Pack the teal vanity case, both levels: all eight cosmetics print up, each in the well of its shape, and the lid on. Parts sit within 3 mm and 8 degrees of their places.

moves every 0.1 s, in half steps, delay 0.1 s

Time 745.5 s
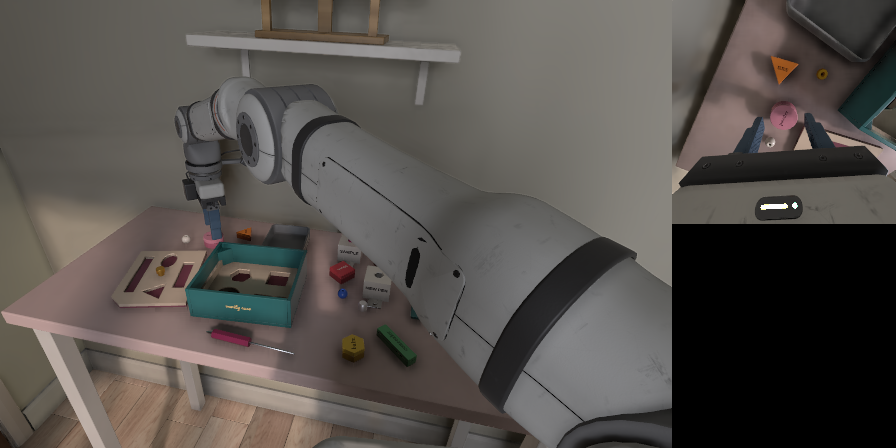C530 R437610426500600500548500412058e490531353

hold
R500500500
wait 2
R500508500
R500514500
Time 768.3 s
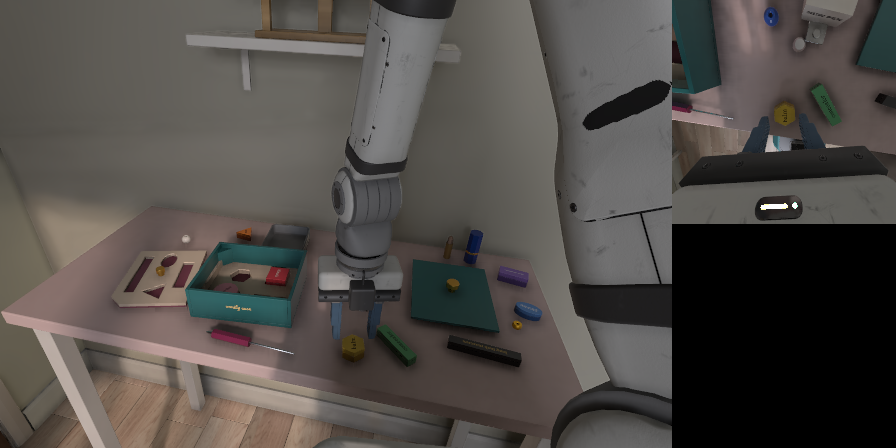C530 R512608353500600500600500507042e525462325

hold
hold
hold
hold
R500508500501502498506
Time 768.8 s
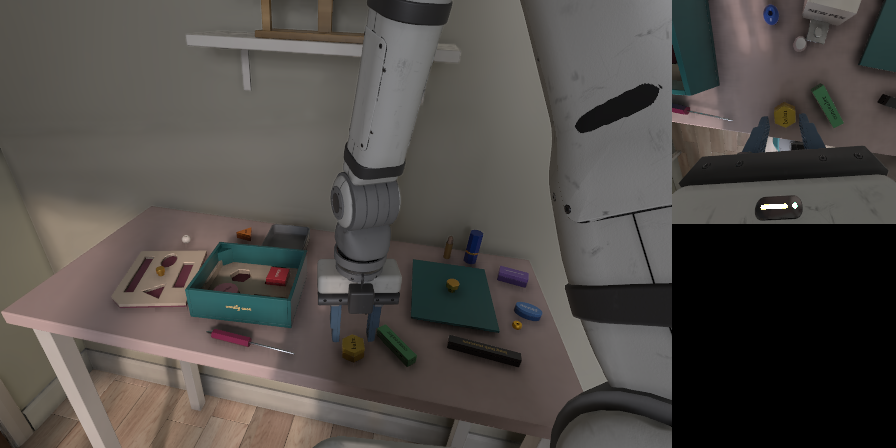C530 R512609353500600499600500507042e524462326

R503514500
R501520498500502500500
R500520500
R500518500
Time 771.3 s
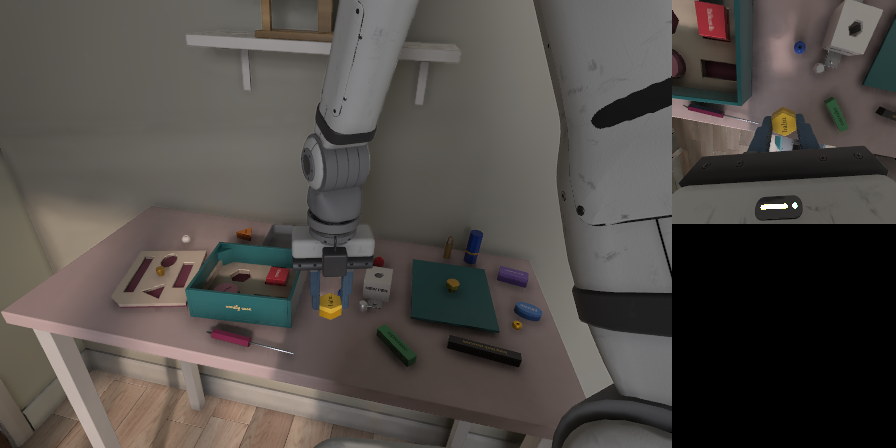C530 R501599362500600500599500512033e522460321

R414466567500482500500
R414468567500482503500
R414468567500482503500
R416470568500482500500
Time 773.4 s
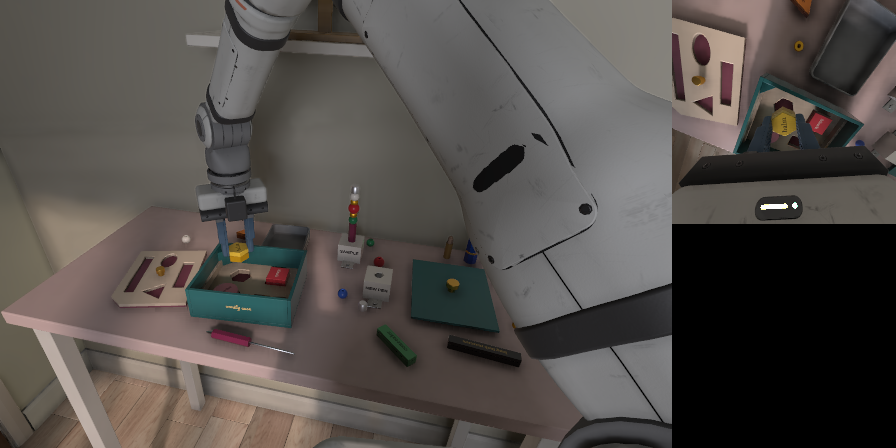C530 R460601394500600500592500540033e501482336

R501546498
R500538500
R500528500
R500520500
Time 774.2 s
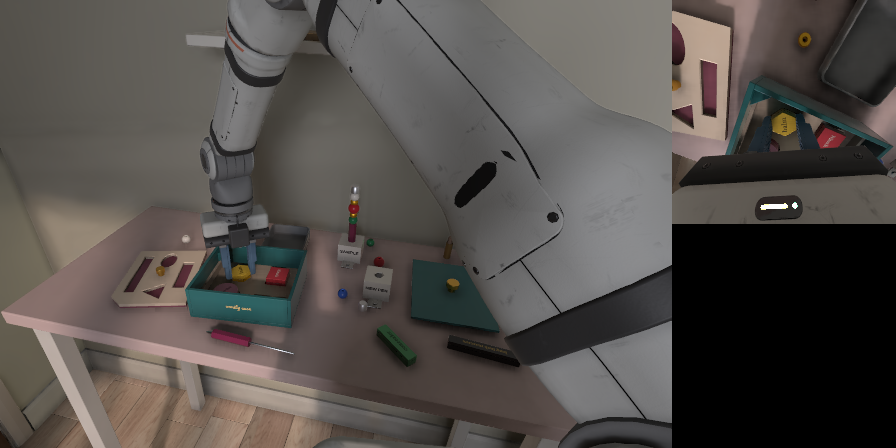C530 R460613394500600500591500540033e499489340

hold
R500500500500500500506
hold
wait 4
R501482498
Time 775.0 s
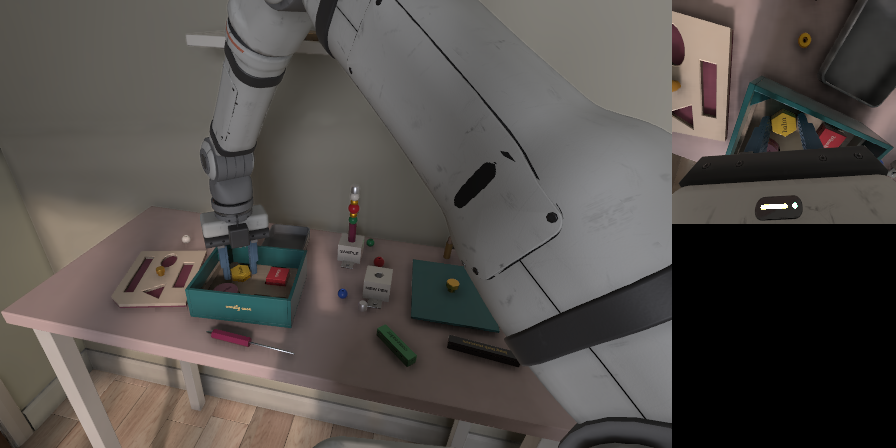C530 R460613394500600500592500540039e498489340

R504462498
R522436495502498501500
R547426490500496500500
R580438485500492500500
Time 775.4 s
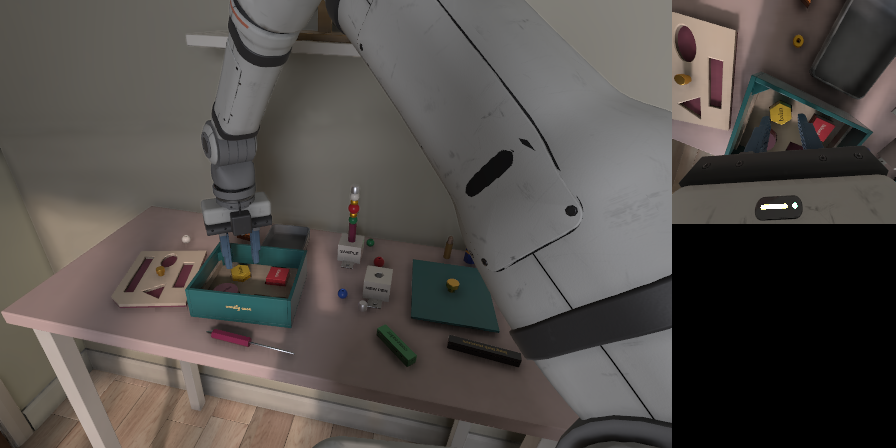C530 R462604393500600501591500541039e501484338

R603466481500488500500
R616490481500484500500
R619498487498482499500
R619502494498480499500
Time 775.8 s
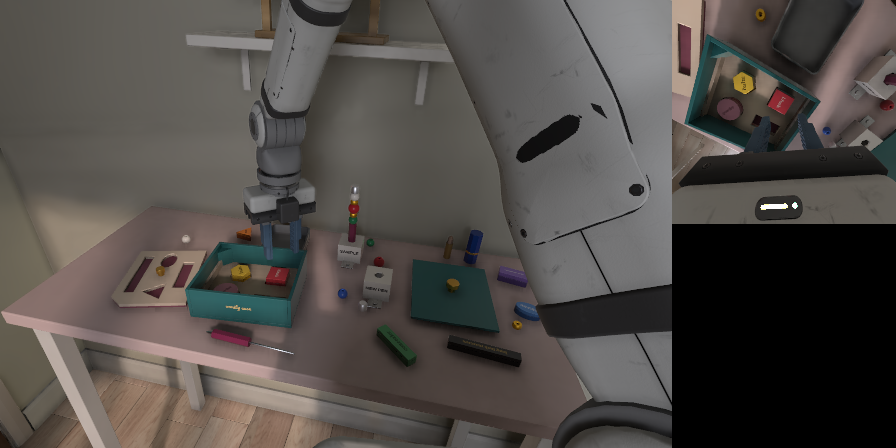C530 R480598390499600501588500548039e513472333

R619504500500478500500
R618504504501478498500
R620502508501478498500
R619502512500478497500
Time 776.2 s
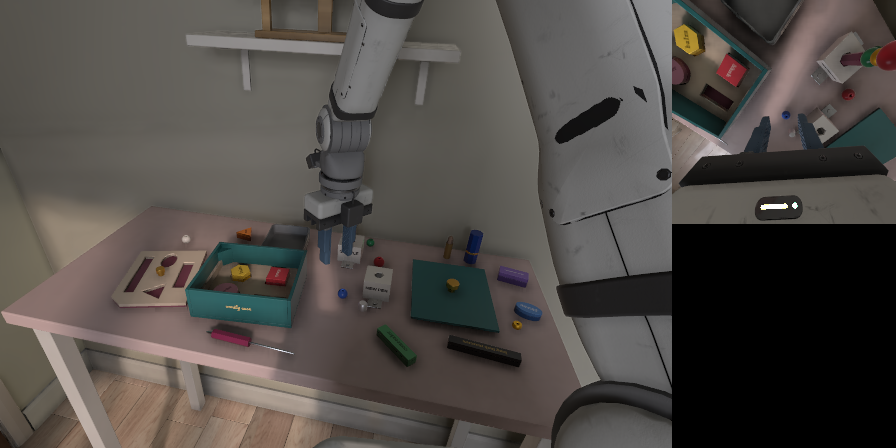C530 R508599390499600500578500562039e525468334

R618504514498480499500
R618504514500480500500
R618504514501478498500
R618502517501478498500
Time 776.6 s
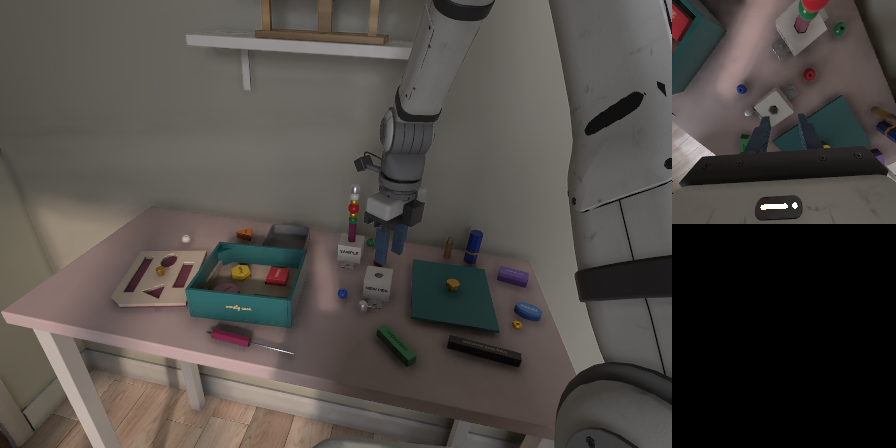C530 R532599393499600500568501573039e538467336

R618502517500478497500
R620502518498480499500
R618502517500480500500
R617504518501480498500
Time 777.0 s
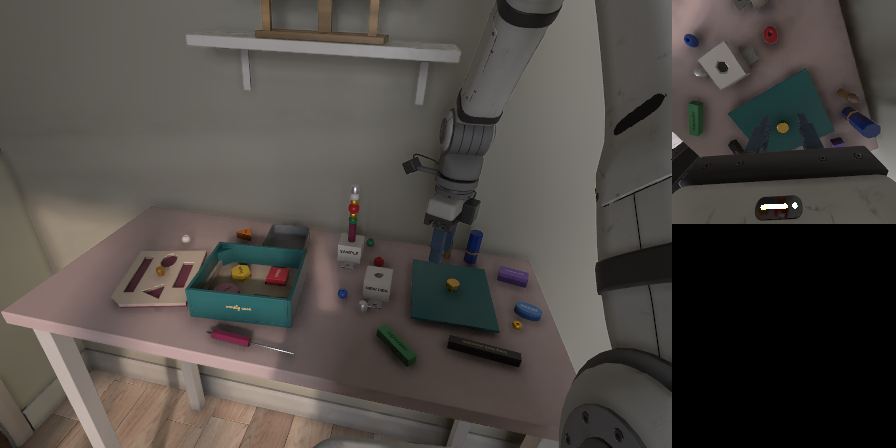C530 R557600396499600500556501583039e551469338

R618504517501480498500
R618506517501482498500
R615512517500486500500
R602524514500490497500
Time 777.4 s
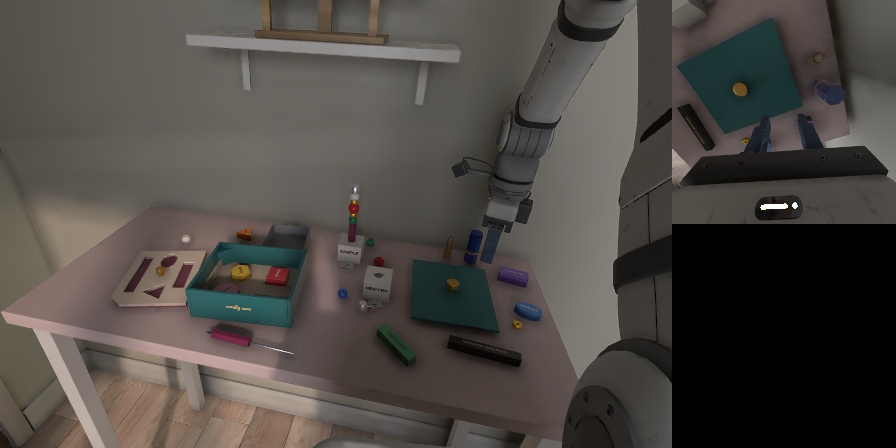C530 R578601400499600500546500589039e564472339

R584536512500494497500
R549538507
R519534502
R502520501
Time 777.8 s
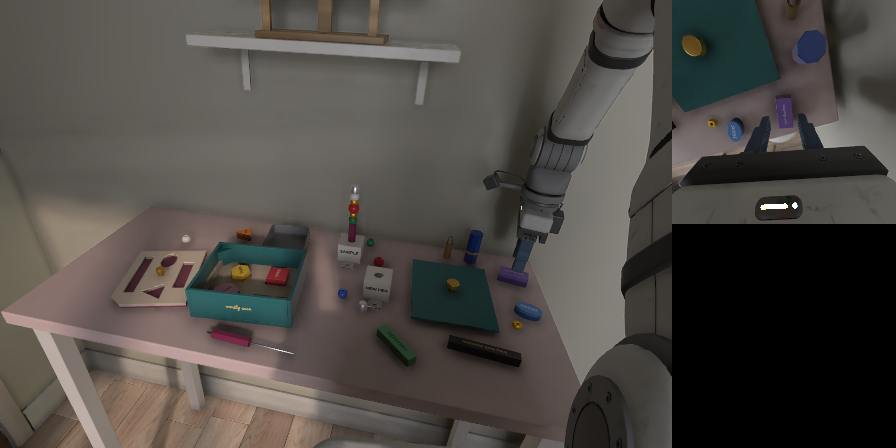C530 R595608402500600500541500591039e574479343

hold
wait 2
R498500499
hold
hold
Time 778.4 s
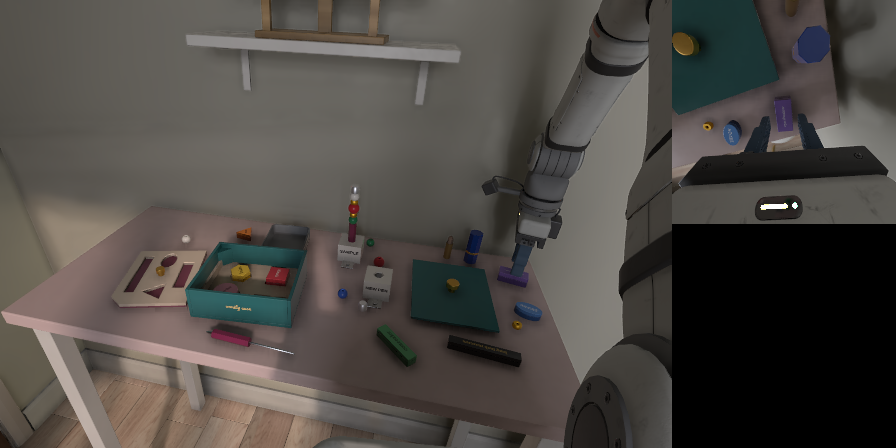C530 R595610402500600500541500591039e575481344

hold
R499506502
R499514502
R499520502
R500522500
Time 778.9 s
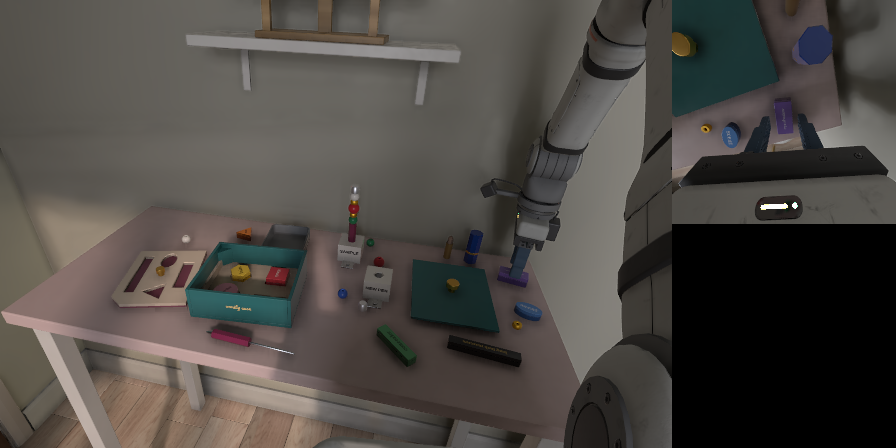C530 R595612402500600500541500591039e575482345

R500518500
R500514500
R500506500502498501500
hold
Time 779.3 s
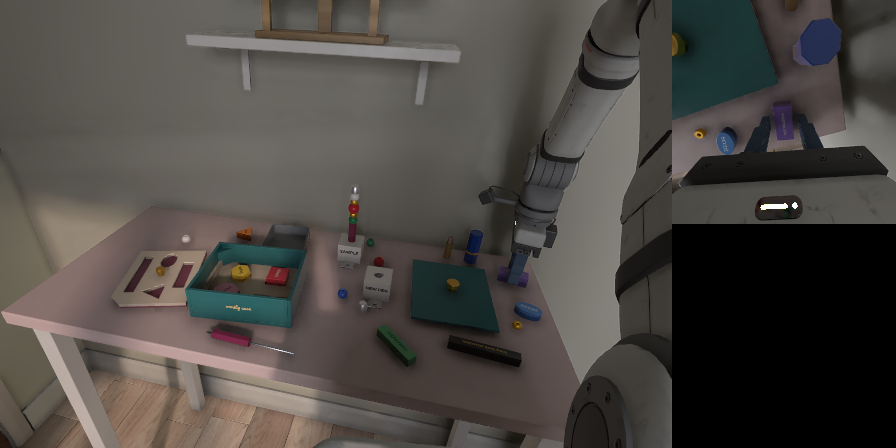C530 R595615403500600500541500591039e575484347

R500498500500500500500
hold
hold
R500500500500500500484
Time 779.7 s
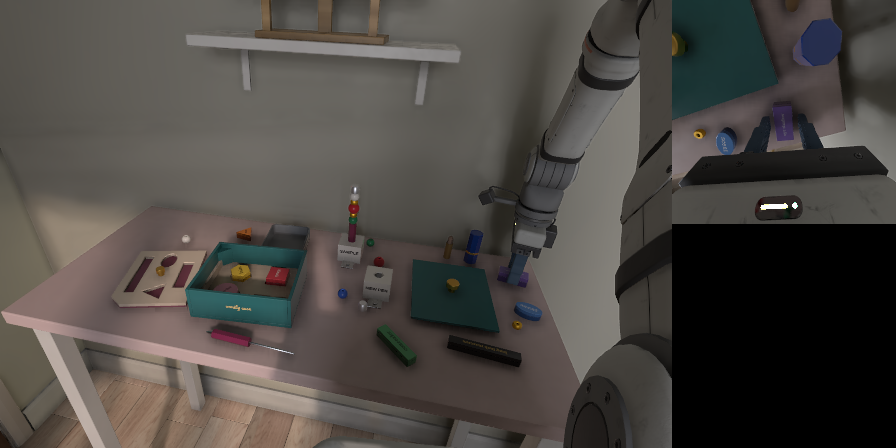C530 R595615403500600500541500591039e576484347

hold
hold
hold
hold
R500500497500500500497
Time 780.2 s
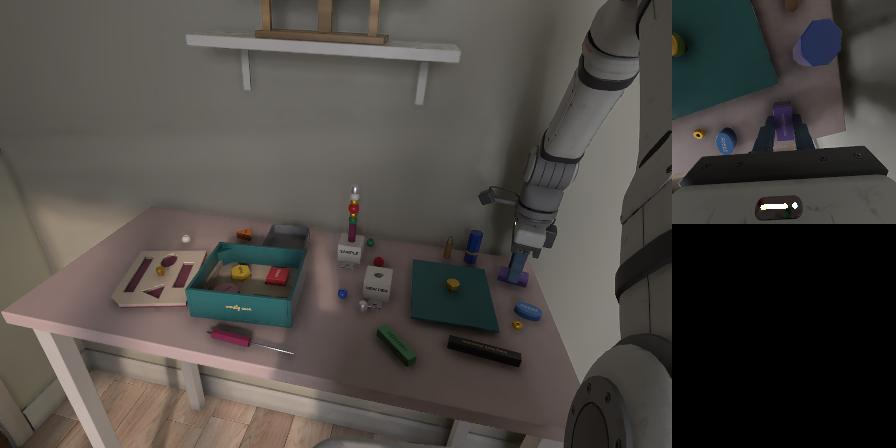C530 R595615403500600500541500591025e575484347

hold
hold
hold
R500484500
R494466501
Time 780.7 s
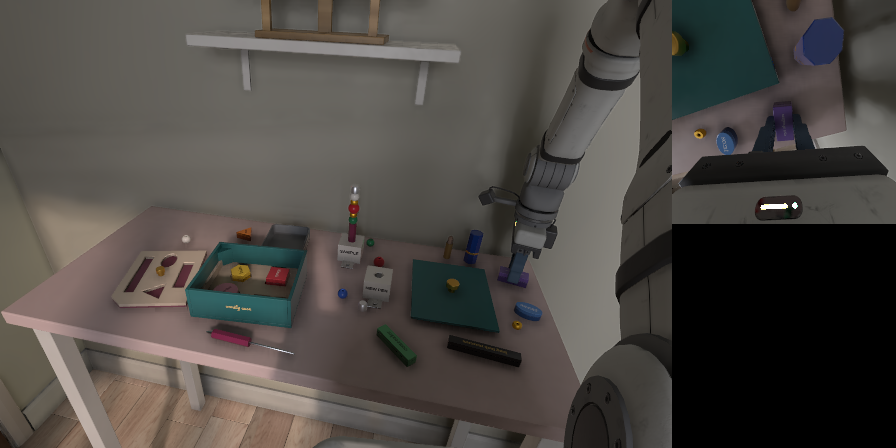C530 R595615402500600500541500591024e575484347

R468446495500498500500
R439438486
R413446480500496500500
R397464477500494500500
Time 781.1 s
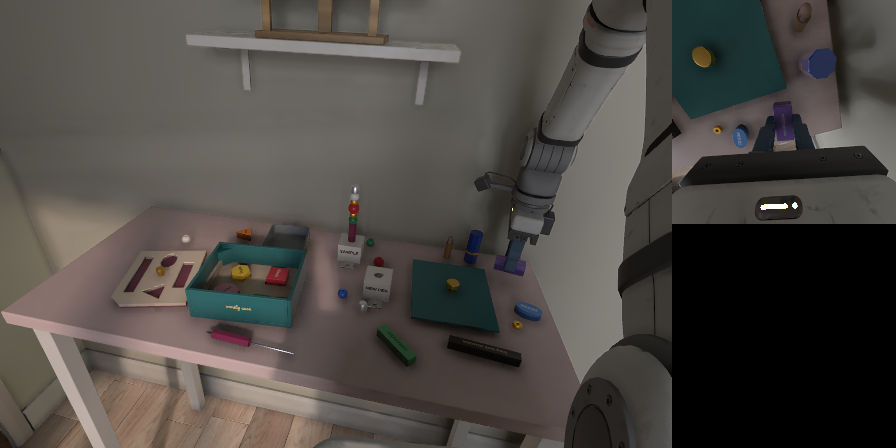C530 R589606401500600500540500592024e571477342

R390478477500492500500
R387482477499490502500
R387484474499490502500
R388486475499490502500
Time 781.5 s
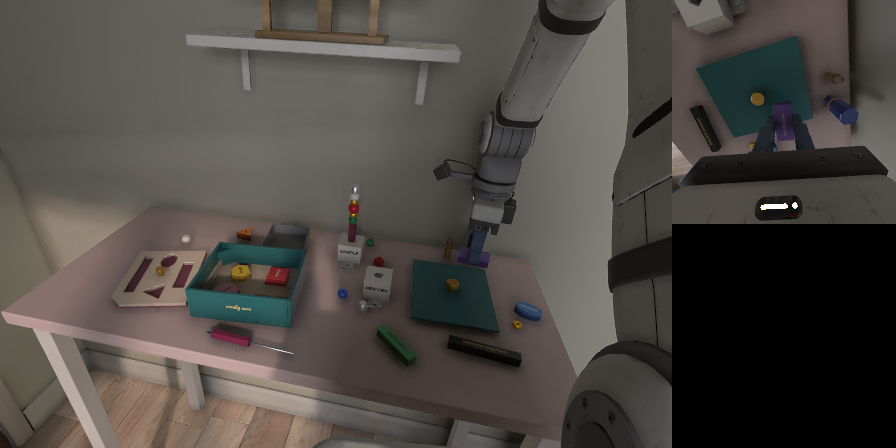C530 R567600396500600500535500594024e558469338

R388488475500490500500
R387486477500490500500
R387486474499490502500
R388486475500488503500
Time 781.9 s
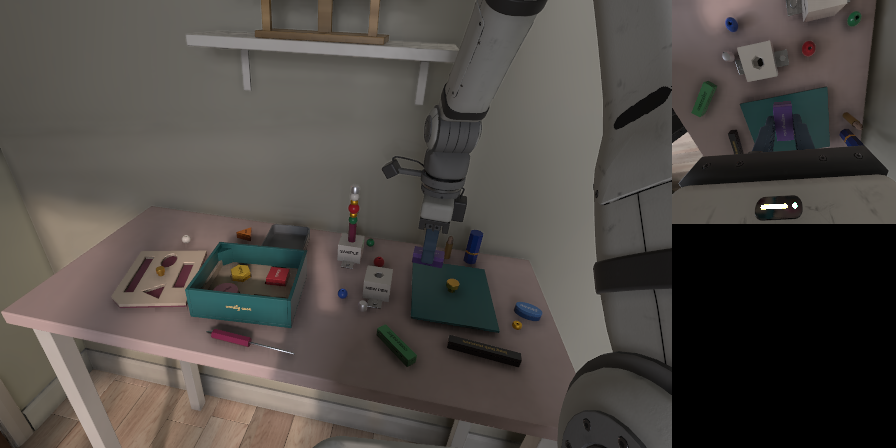C530 R547598392501600500529500596024e546465334

R388486475500488503500
R388486475500490500500
R387486474500490500500
R387486474499490502500
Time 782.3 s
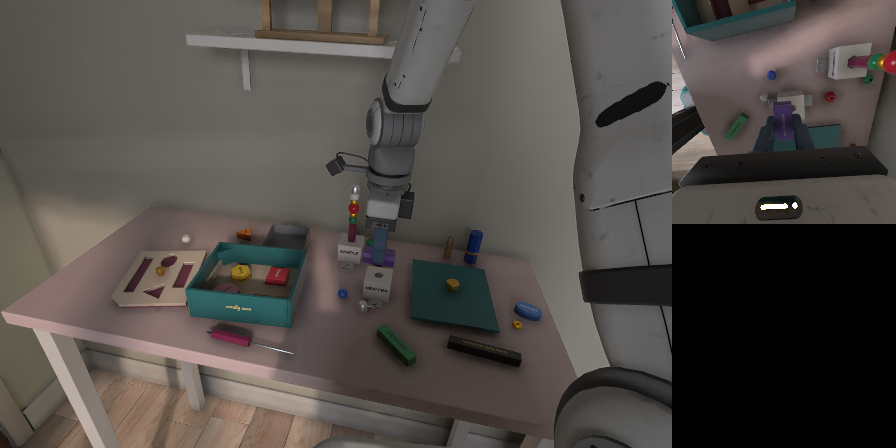C530 R524595387500600500522500598024e534463330

R387486477499490502500
R387486477499490502500
R387490477500492500500
R391496475502494501500
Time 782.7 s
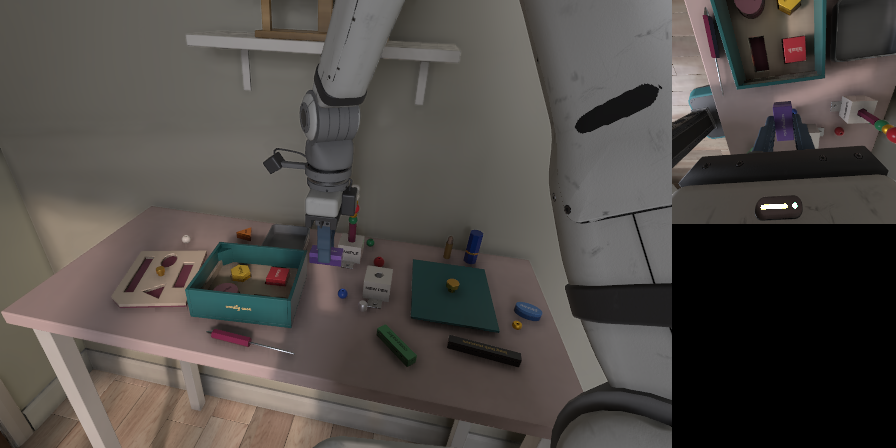C530 R498592381500600500514500599024e523463326

R404512478
R423524483499498502500
R455532492499498502500
R483528496
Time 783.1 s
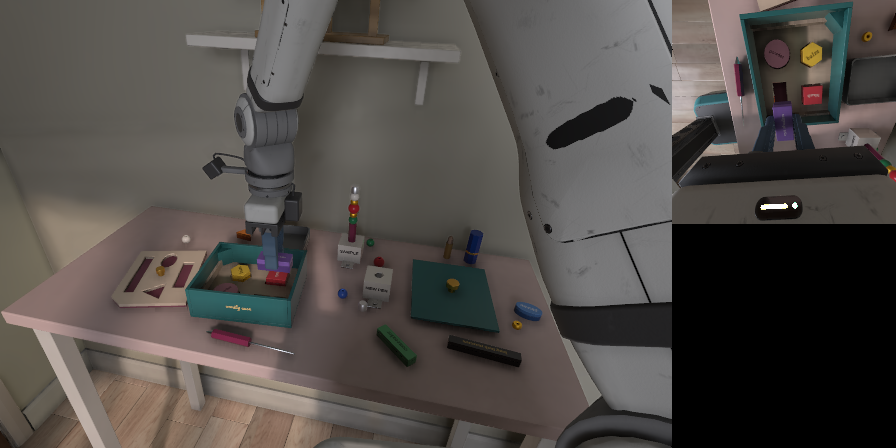C530 R480593377500600501511499599024e512466324

R498518499
hold
hold
hold
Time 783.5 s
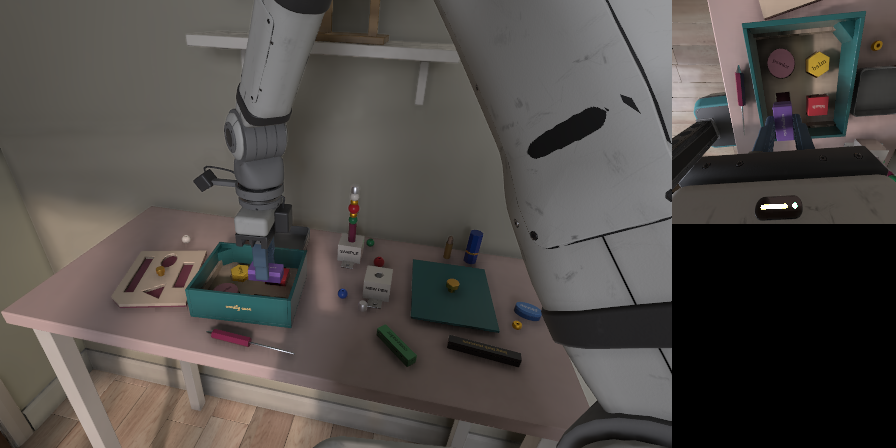C530 R476598376500600500510500599024e510468326

hold
R501512498
R501526498
R501540498
R500544500
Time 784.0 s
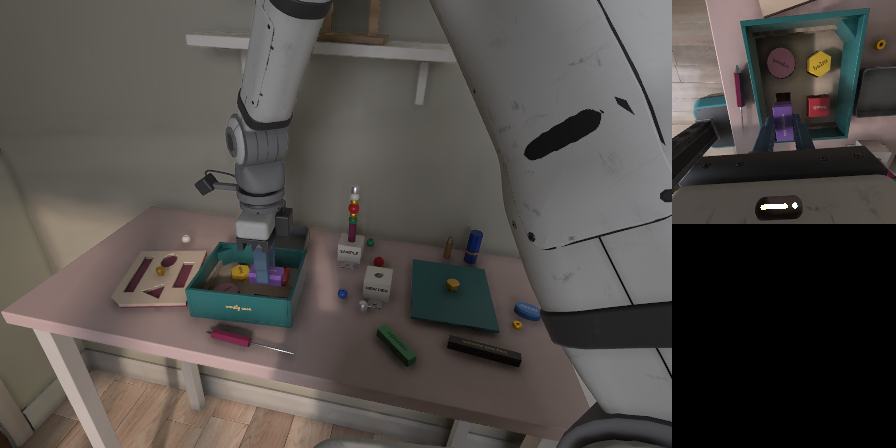C530 R476600376500600500510500599024e509469327

R500544500
R500540500
R500530500
R500522500
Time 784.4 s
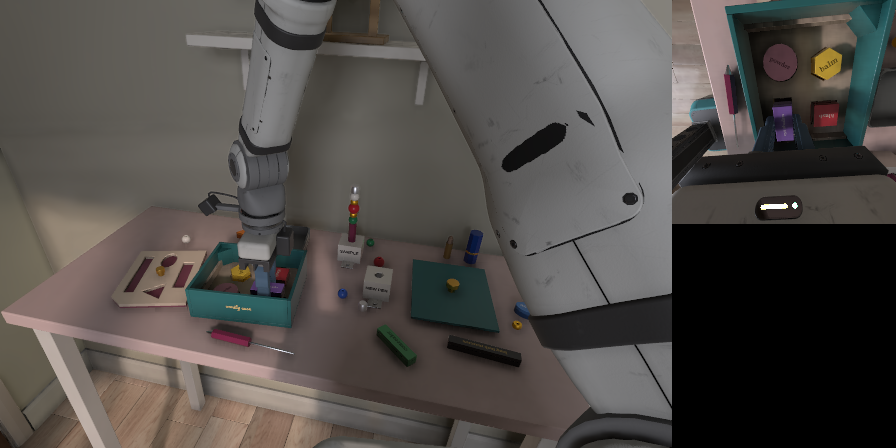C530 R476608376500600500510500599024e506474332

R500516500
R500512500
R500506500
hold
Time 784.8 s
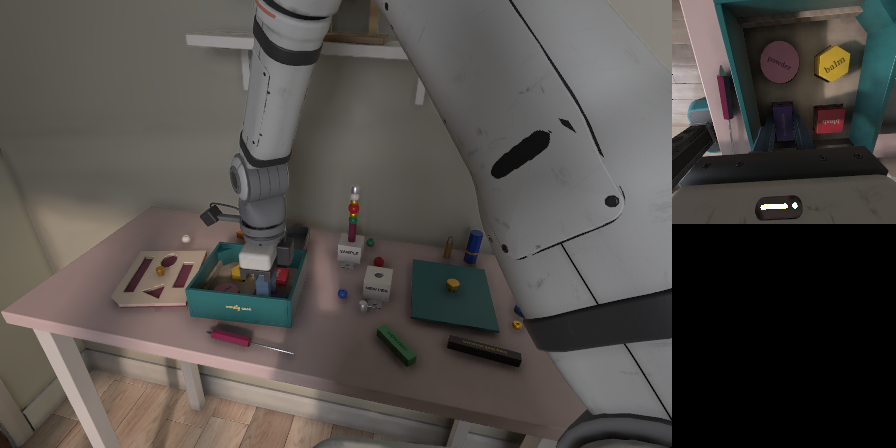C530 R476613376500600500510500599024e505477333

hold
R500500500500500500506
hold
hold
hold
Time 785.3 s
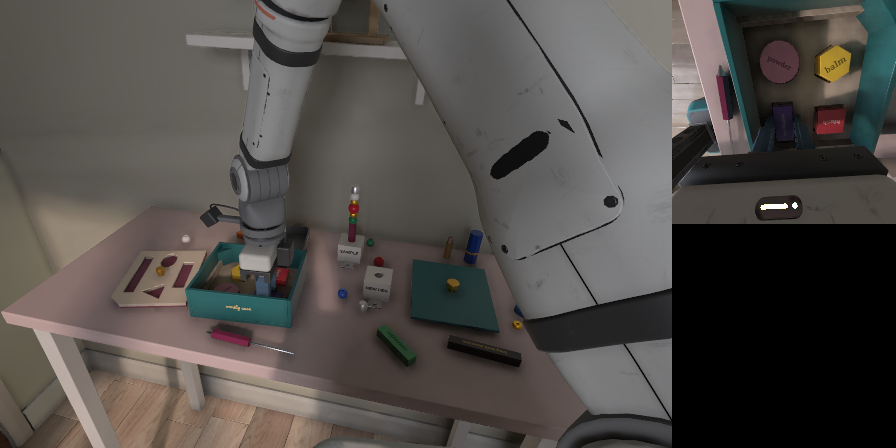C530 R476613376500600500510500599030e505477334

hold
hold
R500482500
R497462500
R479438506500494500500
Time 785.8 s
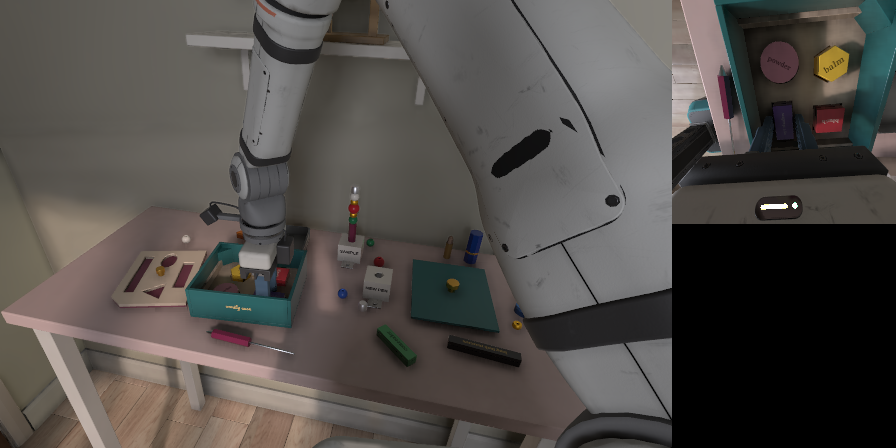C530 R476611376500600500510500599030e505476333

R456426513500484500500
R430440523500472500500
R412464529500464500500
R402488534498460499500
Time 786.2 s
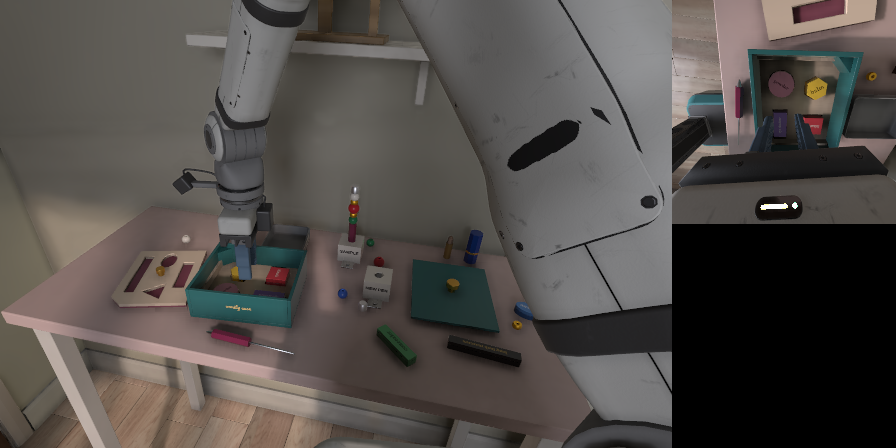C530 R468599378500600500500500600030e505472328

R400500534500460500500
R401506532500460500500
R401508532502460501500
R400510534502458501500
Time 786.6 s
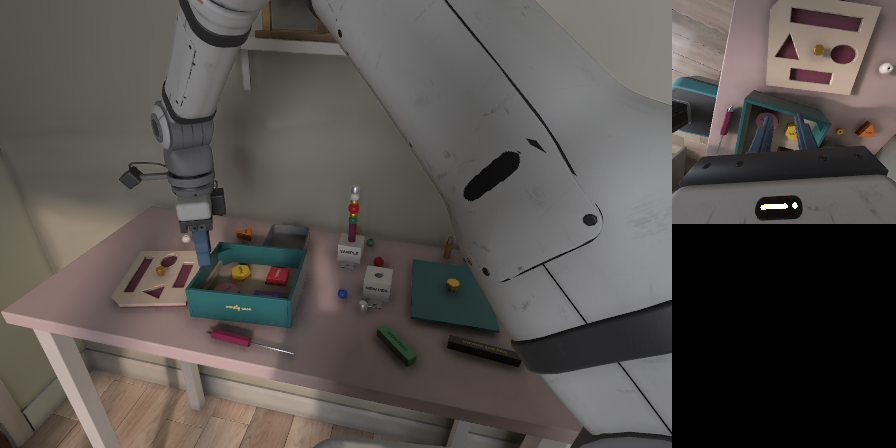C530 R445598386501600500468500595030e495481331

R402516534502460501500
R409528532500468500500
R423540527500480500500
R453542516500490503500
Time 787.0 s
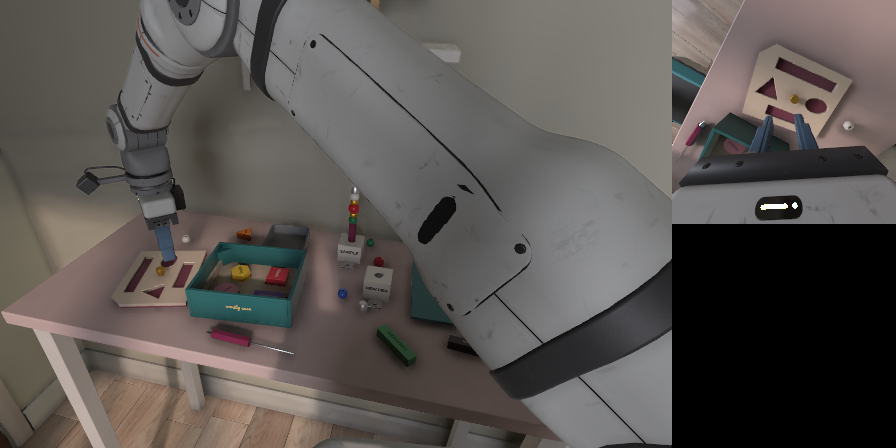C530 R426603393501600500445501584030e485497335

R482534506
R499518502
hold
R500502500500500500500
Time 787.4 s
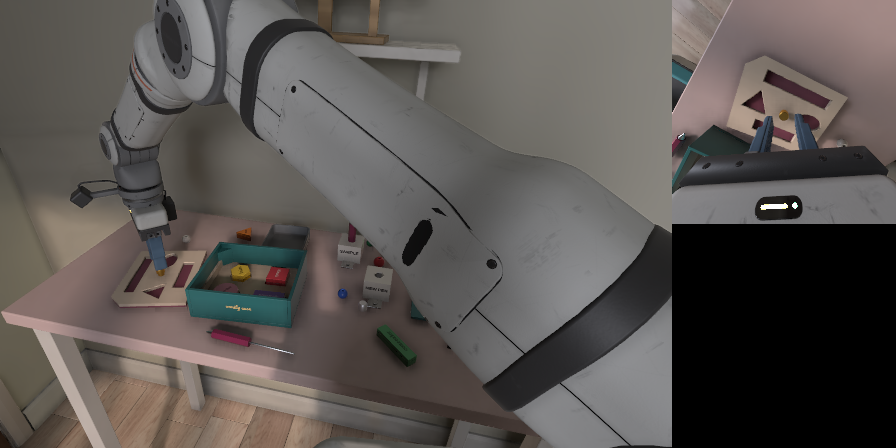C530 R421609394500600500443500582030e481507337

hold
hold
R500508500
R498516499
R498524499
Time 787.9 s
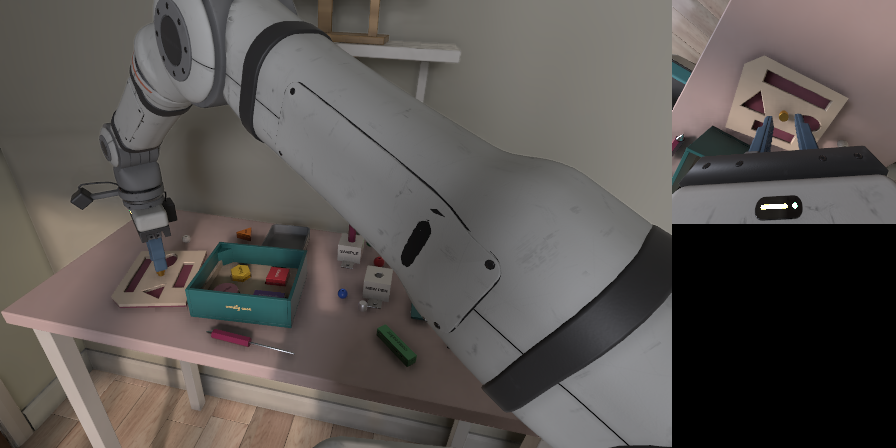C530 R421610394500600500443500582030e481507337

R500524500
R501520498
R500514500
R500508500
